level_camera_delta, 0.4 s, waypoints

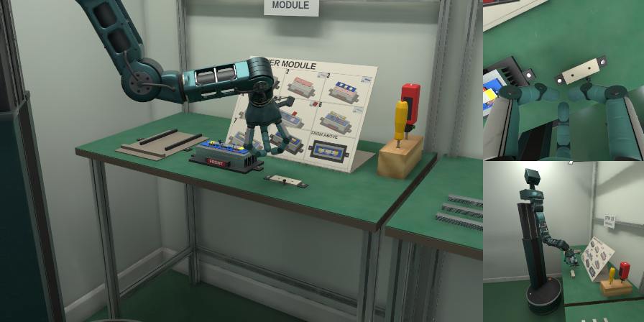R 66 433 1230, 15 99 5, 6 4 -100, 14, tips 0 -15 137, 13 8 136, -14 8 136. Base. Camera 1303, 0 34 94, 100 1 0

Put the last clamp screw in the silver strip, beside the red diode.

R536522460496513517501t500500500i500500500m500500500 B500500500
